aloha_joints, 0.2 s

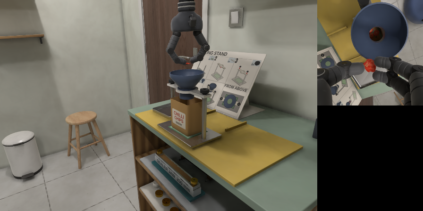R joints 116 34 -121 89 -75 21 15, 862 -270 263, 1 0 -100, -61 79 -1, 16, tips 0 -22 159, 15 17 160, -15 16 160. Torso joints 724. Base. Camera 139 -618 386, 78 53 -34, 54 -84 -5
[2.030, 0.592, -2.106, 1.554, -1.306, 0.364, 0.257, 0.10, 0.000, -0.022, 0.159, 0.015, 0.017, 0.160, -0.015, 0.016, 0.160, 0.724, 0.000, 0.000, 0.000]

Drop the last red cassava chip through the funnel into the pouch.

[2.093, 0.642, -2.171, 1.661, -1.264, 0.388, 0.299, 0.01, 0.000, -0.020, 0.157, 0.015, 0.014, 0.159, -0.015, 0.015, 0.159, 0.723, 0.000, 0.000, 0.000]
